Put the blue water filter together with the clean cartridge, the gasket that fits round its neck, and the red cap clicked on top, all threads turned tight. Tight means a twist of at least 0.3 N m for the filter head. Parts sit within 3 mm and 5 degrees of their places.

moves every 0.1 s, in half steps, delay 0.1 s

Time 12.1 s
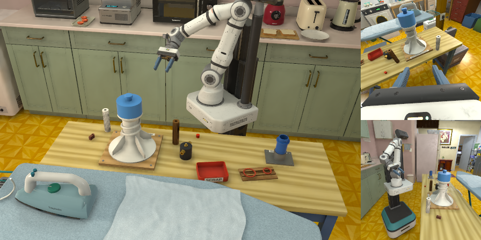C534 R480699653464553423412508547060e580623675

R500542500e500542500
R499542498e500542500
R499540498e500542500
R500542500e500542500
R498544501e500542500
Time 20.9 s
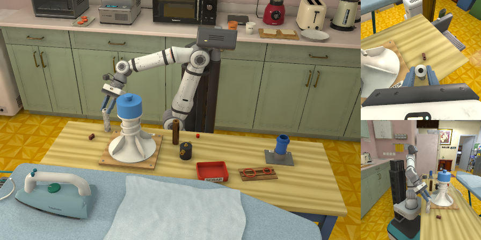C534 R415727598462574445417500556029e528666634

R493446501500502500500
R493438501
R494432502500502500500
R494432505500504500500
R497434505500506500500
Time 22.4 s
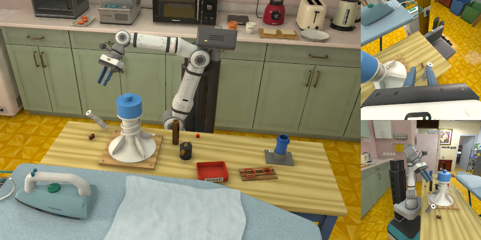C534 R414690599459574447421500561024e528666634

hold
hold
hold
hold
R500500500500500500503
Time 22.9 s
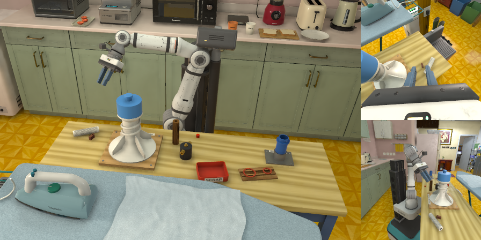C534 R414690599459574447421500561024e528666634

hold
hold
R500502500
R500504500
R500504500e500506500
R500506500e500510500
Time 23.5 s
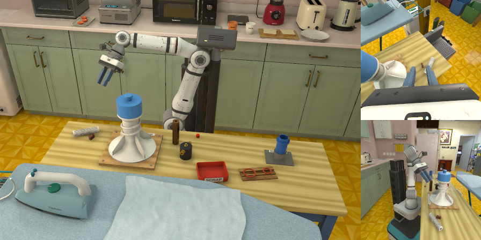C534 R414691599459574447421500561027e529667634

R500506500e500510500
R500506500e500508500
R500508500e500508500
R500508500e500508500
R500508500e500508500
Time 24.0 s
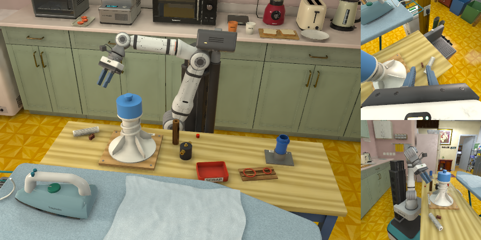C534 R414693599459574447421500561027e528669634

R500510500e500510500
R500510500e500510500
R500510500e500510500
R500510500e500510500
R500510500e500510500
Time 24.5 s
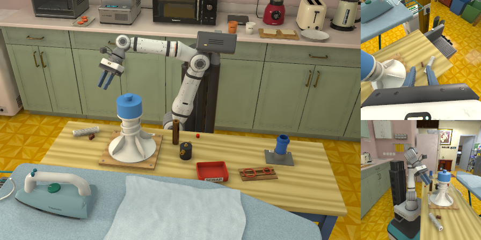C534 R414696599459574447421500561027e528672634

R500510500e500510500
R500510500e500510500
R500508500e500510500
R500508500e500508500
R500508500e500508500
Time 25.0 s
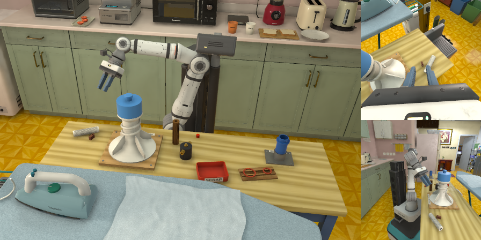C534 R414698599459574447421500561027e528674634

R500506500e500508500
R500506500e500506500
Re500504500
R500504500
hold
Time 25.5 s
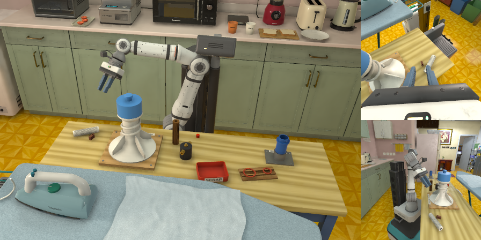C534 R414700599459574447421500561027e529676634

R500502500
hold
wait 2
R494504502504496505532
R488510507509490511500
R482518512518484519500
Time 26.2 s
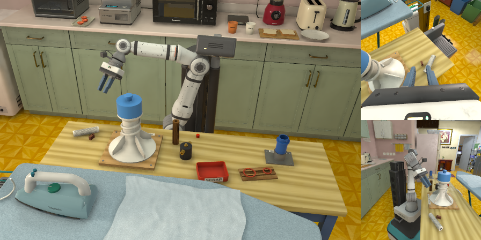C534 R412701600458574448419495558027e528676634

R477522516524480527500
R474528518531474532500
R472532523535470534500
R473532524536470532500
R476532527538470531500
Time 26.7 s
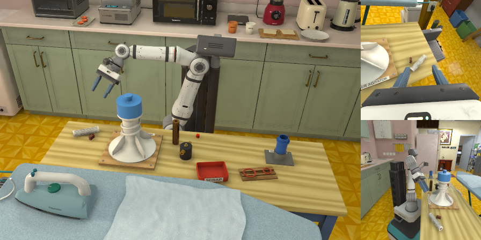C534 R406708605449574456414462534059e528676634

R477532529541470529500
R477532529543470527500
R481534528544470526500
R484534531544470523500
R485532532545470521500
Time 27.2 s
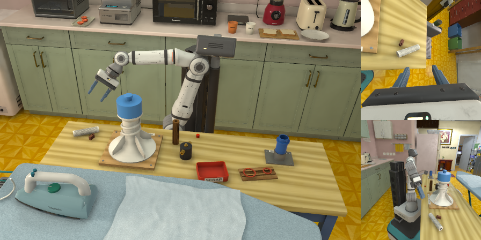C534 R401717612441574469424435490059e528676634

R487532531546470519500
R489532532548470518500
R492532532548470515500
R493532533548470512500
R496532534549470510500
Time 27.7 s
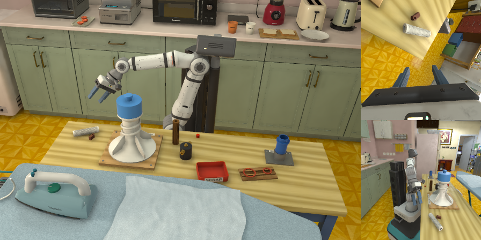C534 R397726622435574485448442438059e528676634

R498534535549470507500
R499532534551470506500
R502532534551470503500
R503532533550472501500
R505530532546474499500
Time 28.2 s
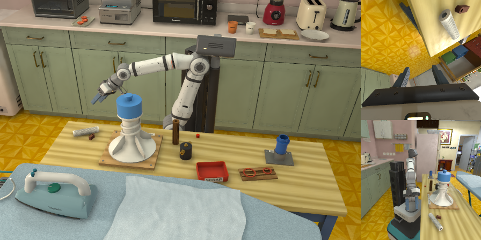C534 R397734630433574499470473408059e528676634

R507526528539478497500
R506518521529484497500
R504512512519488498500
R502504506
hold
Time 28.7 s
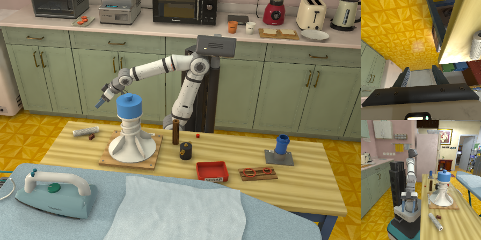C534 R399740636434574509487500401059e528676634

hold
hold
B497500497
B489500488
B478501473
B467501456
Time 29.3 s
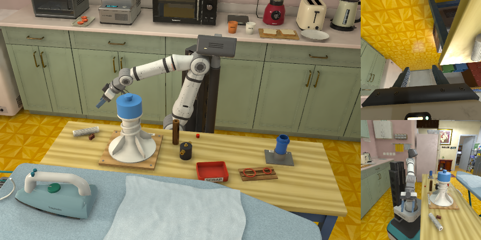C534 R401740639434574509485500401059e531676637

R500500503 B458502442
B451503431
B448503423
R501500502 B448504420
B451505420
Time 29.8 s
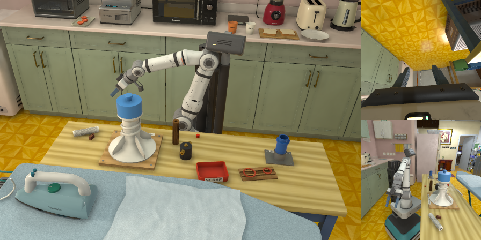C534 R418740675436574520469500405059e547676651

B457507427
B466507441
R499502498 B476509464
R499500496 B488511490
R496500495502500499500 B500513505
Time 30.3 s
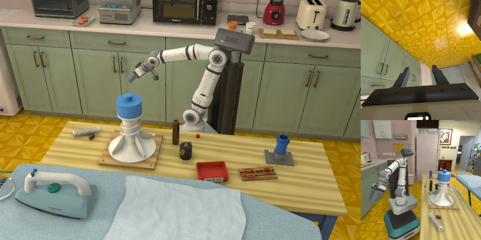C534 R438740710442574533450499413059e557676659

R497500497 B511513507
B522512498
B533511487
B542509479
B549508476
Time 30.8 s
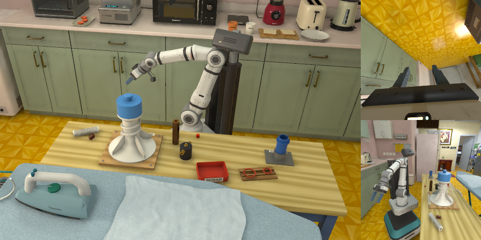C534 R428740700441574531454500411059e547676653

B555507474
B559506471
B561505469
B561503467
B558502464
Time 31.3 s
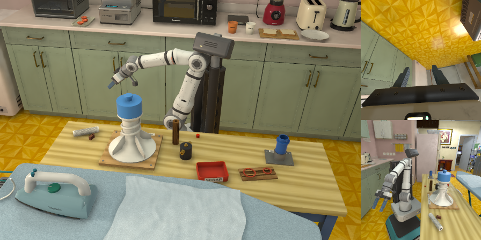C534 R402740685441574531454500411059e521676638

R501500502 B554501465
B548500466
B540499469
B530499472
B519499476
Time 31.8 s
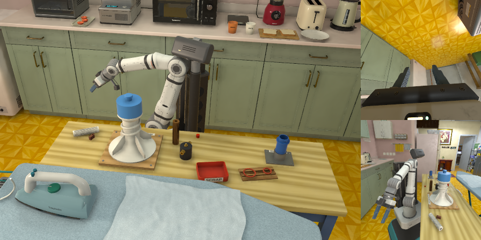C534 R382740677442574533451500413059e501676626

B508498481
R500500500 B502498492
B499498506
B498498522
R500498500 B497498540
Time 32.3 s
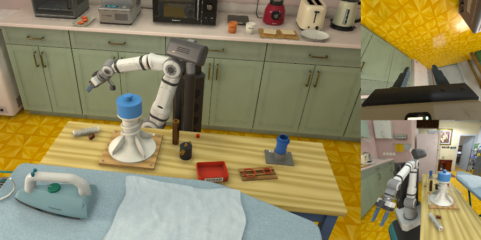C534 R380740677443574534449500414059e499676625

R500500497 B497498557
R500500497 B496497571
B495497583
B495497593
R499500498 B495496602
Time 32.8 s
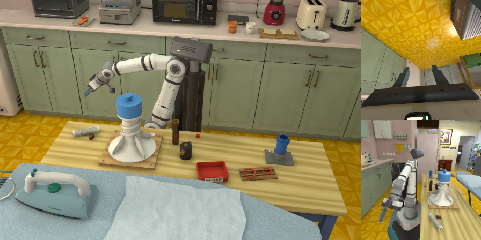C534 R378740661438574525463500407059e505676629

B495495609
B495495614
B494493614
R500500500 B494493614
B495492611
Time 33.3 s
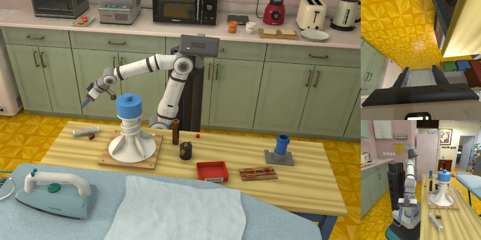C534 R381740631433574506492500400059e511676637

B495491604
B496490598
B498489589
R500500500 B499488580
B500487570
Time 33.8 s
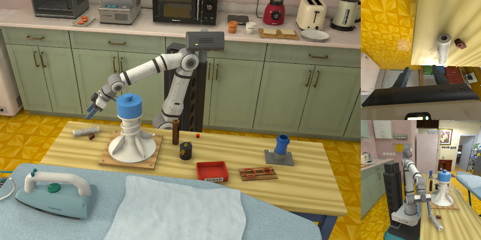C534 R392740605434574487519500402059e515676646

B501486559
R500500500 B502485546
R498500501 B503485534
R498500501
hold
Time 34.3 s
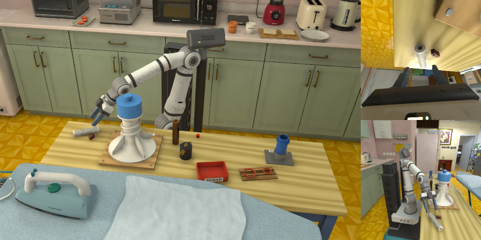C534 R399740594437574479532500405059e516676650

R500500503
hold
hold
hold
hold
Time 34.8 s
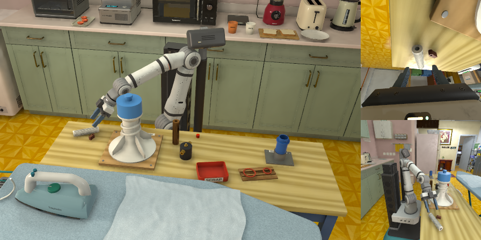C534 R400740593437574478533500406059e516676650

R504508505500500497481 B500500500
R508520507502498496500
R509532508500496497500
R507542505500496500500
R504540505498498504500
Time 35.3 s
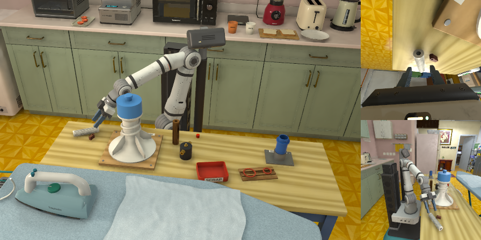C534 R402745594439576477535500406040e517676649

R501534502498500507500
R500526503498500507500
R498520501498500507500
R500512500498500507500
R502506499
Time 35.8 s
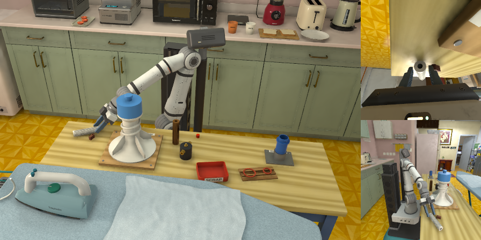C534 R402753595434571476535500406040e517676649

R500504500
R500502500
R500500500
R500498500500500500484
hold
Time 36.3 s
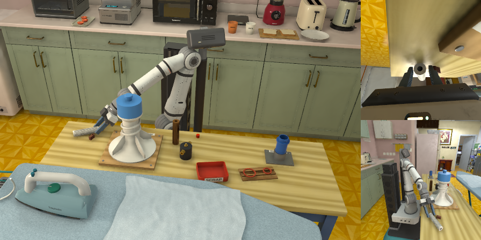C534 R402753595434571475535500406039e517676649

R500500500
hold
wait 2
R496486498
R491470495
R485454491
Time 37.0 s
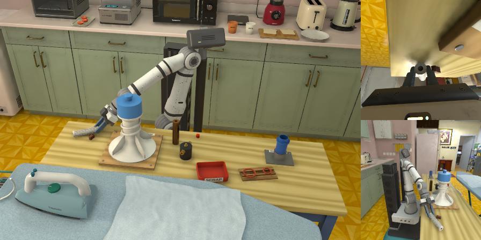C534 R401751594434571475535500406028e517676649

R484446490
R486440488
R488440489
R491440489498498501500
R492440491
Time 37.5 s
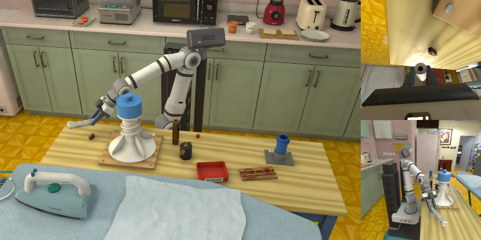C534 R398737591434571475535500406028e517676649

R495440491500498500500
R497440490
R498438491500498500500
R499440496
R500450497
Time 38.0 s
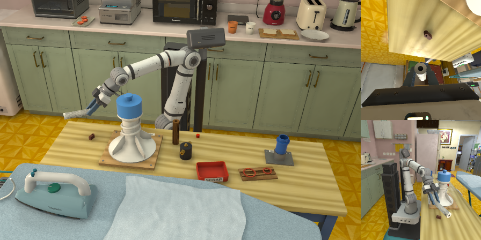C534 R396720589434571474537500407028e516676650

R502462499
R500478500
hold
hold
hold
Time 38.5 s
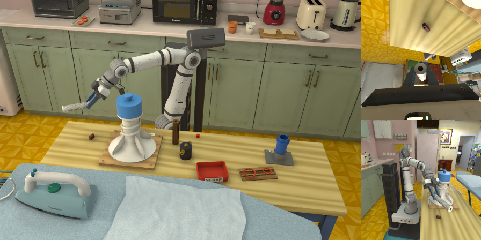C534 R397713589434571474537500407028e516676650

hold
R502500499 B498500501
R502500499500498500500 B494500508
B488500518
B481499532
R500500500 B475499544
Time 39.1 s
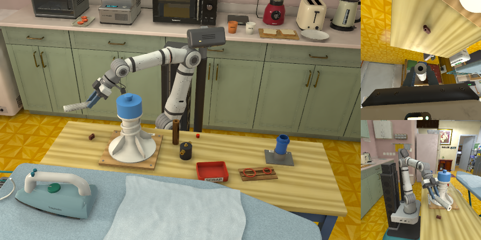C534 R400714591435571471541500409028e517676655

R502500499 B469498555
B463498565
B458497575
R500498500 B454496584
B450495590
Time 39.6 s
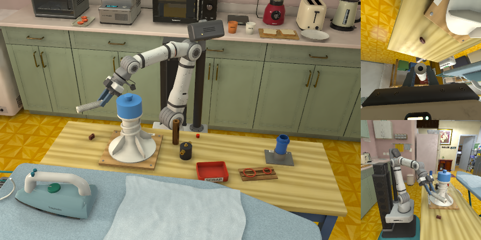C534 R416713594442571459557500418028e518676680

R500500500 B447494596
B446493601
B445490604
B445490604
B445487600
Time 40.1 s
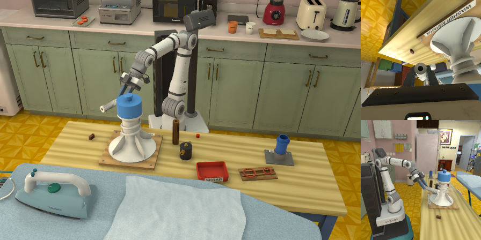C534 R441713603457571444579500439028e512676717

B445486593
B448485590
B449482582
R499500498 B453481576
B455479567
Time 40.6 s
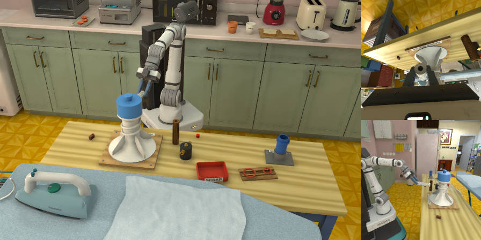C534 R462713619475571434594500465028e497676749

B460479560
B465478549
R496500498 B472477538
R500500500 B479476525
B486475512
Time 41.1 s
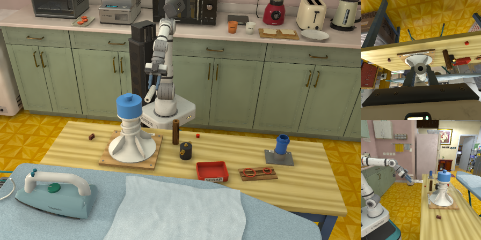C534 R473713633489571430599500484028e484676766

R500500500 B493475500
R499500498 B500474492
B507474489
B515474494
B523476502
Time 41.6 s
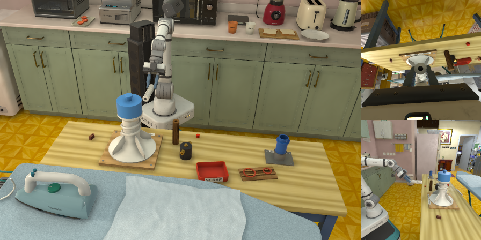C534 R469713631486571430598500480028e485676765

B530477505
B535477503
B541478500
B547478496
B552479494
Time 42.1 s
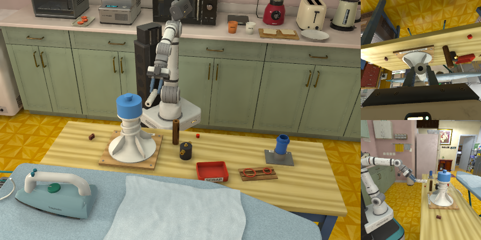C534 R477713617483571431597500476028e499676749

B556480492
B560481490
B563481488
B565482486
B566483485
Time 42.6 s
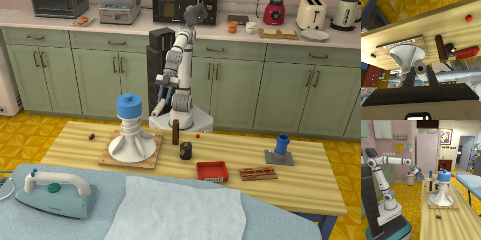C534 R488713592478571433595500468028e520676723

B566483485
B565484485
R501500502 B564484485
B562485485
B558485486
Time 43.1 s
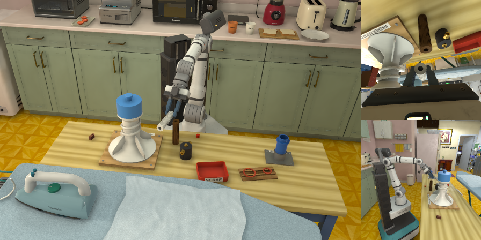C534 R497714566472571435592500460028e540676693

B554486488
B550486490
B545486493
B539487495
B532487498
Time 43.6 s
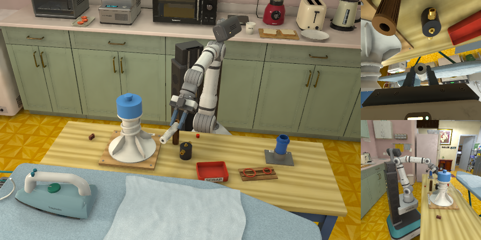C534 R502714546467571437589500454028e554676669

B526487501
B519487505
B511487509
hold
hold
